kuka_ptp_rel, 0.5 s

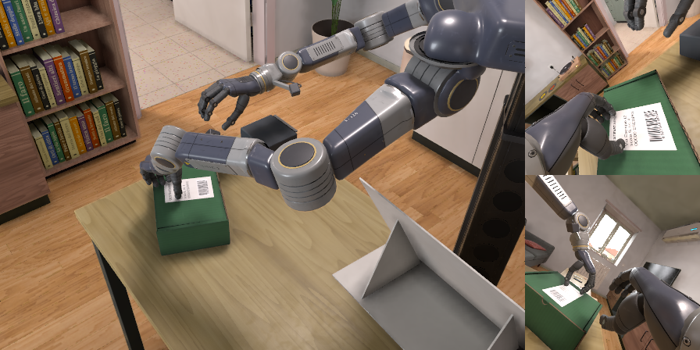R joints 25 53 -87 75 106 -4 -48, 580 112 177, 36 60 -71, 46 55 70, 50, tips 15 14 124, 21 79 125, 4 80 125, -12 80 122, -28 82 109. L joints 51 75 -97 57 107 -45 -41, 618 294 96, -1 -6 -100, -81 59 -2, 47, tips 15 -16 124, 21 -78 125, 4 -78 125, -13 -78 122, -27 -80 109. Torso joints 586. Base. Camera 78 1048 903, 29 -70 -65, -93 -37 -1

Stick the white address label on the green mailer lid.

R: PTP_REL {A1 0.16, A2 -0.11, A3 -0.07, A4 0.16, A5 -0.12, A6 0.04, A7 -0.01}
L: PTP_REL {A1 15.01, A2 4.90, A3 0.33, A4 12.04, A5 2.43, A6 -5.50, A7 -1.80}
L: GRIP(61.0)
L: SET_thumb({thumb_x 0.1, thumb_y -0.9, thumb_z 0.2})
L: SET_little({little_x -0.1, little_y -1.8, little_z 0.1})
